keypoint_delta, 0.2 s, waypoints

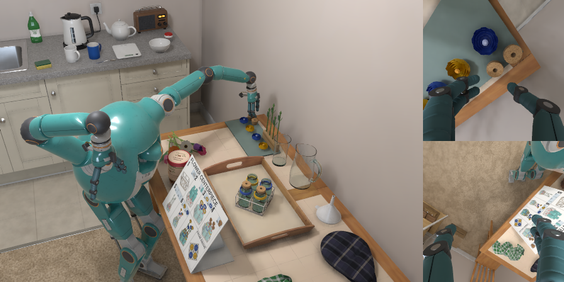R -318 949 1050, 0 100 0, 46 0 89, 126, tips 0 -75 146, 12 74 147, -12 74 147. L 295 1355 2135, 22 98 0, 42 -10 90, 47, tips 0 33 145, 12 -32 147, -12 -32 147. Base. Camera 1454, 1 59 80, 100 -2 0

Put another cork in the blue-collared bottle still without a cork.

R500500500 L501504507503499506500501498t500500500i500500500m500500500
